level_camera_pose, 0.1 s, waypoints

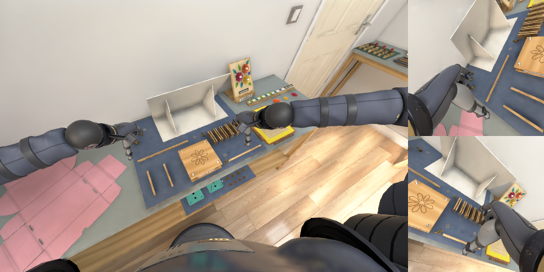R 150 488 380, 0 100 0, -39 0 92, 72, tips 15 -12 123, 15 105 124, 7 43 74, -10 40 66, -22 39 59. L -265 489 326, 0 100 0, -12 0 -99, 72, tips 15 12 123, 16 -106 124, 6 -43 74, -10 -40 66, -21 -39 59. Base. Head -8 53. Camera 680, 0 80 60, 100 0 0
R538622345500600500461500592072t500500500i500500500m500500500r500500500l500500500 L434622332500600500488500401072t500500500i500500500m500500500r500500500l500500500 B500500500 E500500

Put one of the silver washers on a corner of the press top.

R538625346500600500463500593071t500500501m500501501l501499500 L434625332500600499488500401072t500499500i501500500m500501500l500500499 B501500500 E501500
